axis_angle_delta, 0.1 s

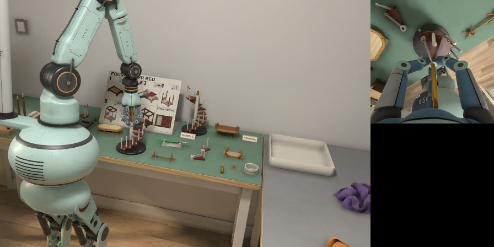R 260 -183 139, 0 -3 -100, -91 -42 1, 14, tips 0 -14 146, 14 8 147, -13 8 147. Base. Camera -1159 -765 795, 90 20 -39, 26 -96 8

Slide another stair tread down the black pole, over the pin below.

position: 0.0 0.0 0.0; gripper: 1.8; thumb: 0.0 -0.3 0.0; index: 0.3 0.1 0.0; middle: -0.3 0.2 0.0
base: 0.0 0.0 0.0
